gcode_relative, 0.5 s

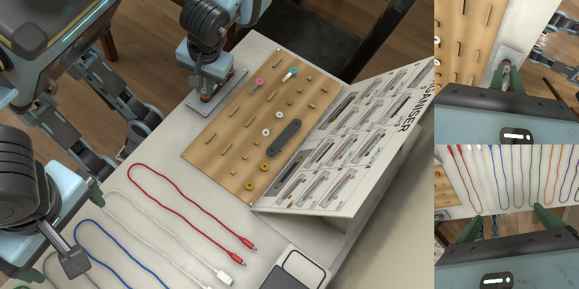R 425 -345 271, 0 1 -100, 0 -100 -1, 110. L 363 85 60, -1 0 -100, -99 -11 1, 15. Base. Camera 660 -363 813, -23 40 -89, 84 53 2

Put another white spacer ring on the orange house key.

T2 G91 G1 X-1.1 Y7.2 Z-10.3 A0.0 B0.0 C0.0 S9.4
